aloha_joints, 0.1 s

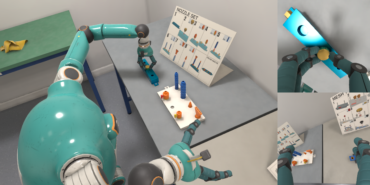R joints 25 79 51 139 -90 89 -26, 387 -319 329, 83 25 -50, 2 -91 -42, 126, tips 0 -75 146, 12 74 147, -12 74 147. L joints 72 87 -53 100 -86 88 -13, 470 394 53, 0 0 -100, 71 -70 0, 16, tips 0 18 145, 12 -17 146, -12 -13 146. Torso joints 447. Base. Camera 175 -558 885, 15 68 -72, 92 -36 -14
[1.265, 1.520, -0.917, 1.753, -1.499, 1.541, -0.223, 0.13, 0.000, 0.018, 0.145, 0.012, -0.017, 0.146, -0.012, -0.013, 0.146, 0.440, 1.386, 0.895, 2.422, -1.564, 1.548, -0.451, 1.00, 0.000, -0.075, 0.146, 0.012, 0.074, 0.147, -0.012, 0.074, 0.147, 0.447, 0.000, 0.000, 0.000]

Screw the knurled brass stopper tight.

[1.282, 1.519, -0.945, 1.744, -1.491, 1.533, -0.709, 0.01, 0.000, -0.003, 0.135, 0.012, 0.001, 0.139, -0.012, 0.004, 0.139, 0.436, 1.382, 0.888, 2.423, -1.569, 1.545, -0.453, 1.00, 0.000, -0.075, 0.146, 0.012, 0.074, 0.147, -0.012, 0.074, 0.147, 0.448, 0.000, 0.000, 0.000]
